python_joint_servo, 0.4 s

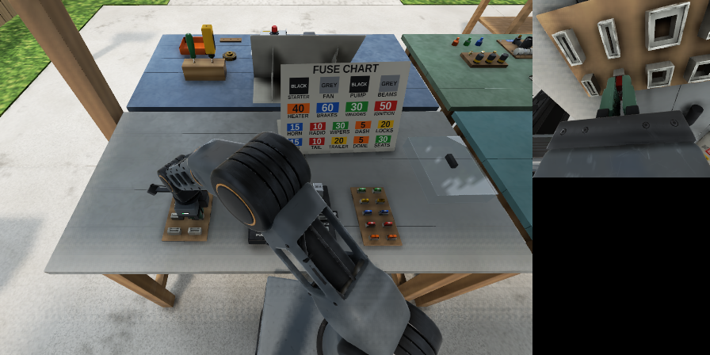R joints -57 46 90 0 44 -41, 339 431 39, 0 1 -100, 99 14 0, 8. Torso joints 534. Base. Head 8 54. Camera 13 177 703, 58 8 -81, 14 -99 0
arm.servo_j([-0.995, 0.798, 1.564, 0.004, 0.771, -0.717])
arm.gripper.move(0.008)
torso.move(0.534)
base.move(0.000, 0.000, 0.000)
head.move(0.139, 0.939)

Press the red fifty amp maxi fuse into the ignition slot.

arm.servo_j([-0.995, 0.775, 1.565, 0.004, 0.793, -0.717])
arm.gripper.move(0.000)
head.move(0.137, 0.939)
